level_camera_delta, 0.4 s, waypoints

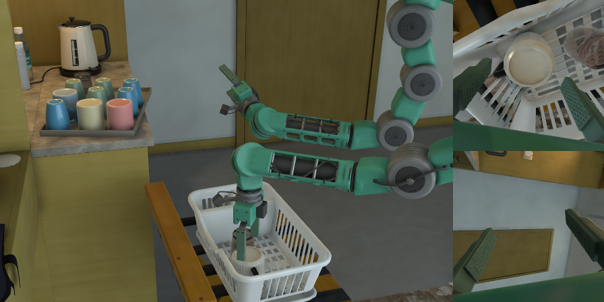R 3 559 1780, -48 -29 83, -21 -88 -43, 104. L 57 831 1234, 0 100 0, 34 0 94, 104. Base. Camera 1544, 0 42 91, 100 0 0

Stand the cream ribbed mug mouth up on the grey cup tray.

R500500500499500501500 L500557501500501500500 B500500500
